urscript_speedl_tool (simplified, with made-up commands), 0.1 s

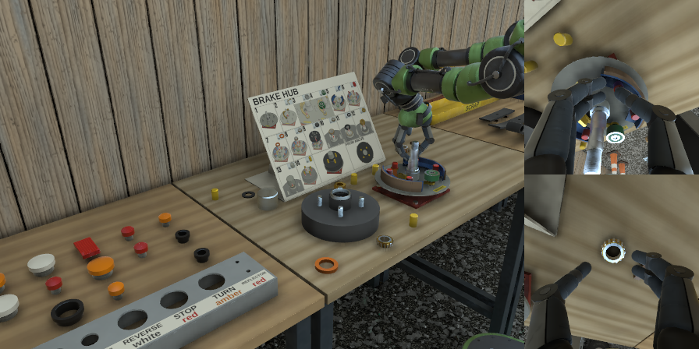R 443 557 1448, 0 100 0, 39 0 92, 57, tips 0 -38 145, 12 36 147, -12 36 146. L 403 532 1225, 2 100 1, 100 -2 3, 11, tips 0 13 142, 12 -16 146, -12 -15 146. Base. Camera 618, -2 43 90, 100 5 0

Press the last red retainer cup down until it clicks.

right: speedl(in_tool([0.005, 0.001, 0.003, 0.00, 0.00, 0.00]), a=5)
right: rq_move(139)
right: set_thumb([0.000, 0.000, 0.000])
right: set_index([0.000, 0.000, 0.000])
right: set_middle([0.000, 0.000, 0.000])
left: speedl(in_tool([0.000, 0.000, 0.000, 0.00, 0.00, 0.00]), a=5)
left: rq_move(219)
left: set_thumb([0.000, 0.013, 0.014])
left: set_index([0.000, 0.000, 0.000])
left: set_middle([0.000, 0.000, 0.000])
set_base([0.000, 0.000, 0.00])
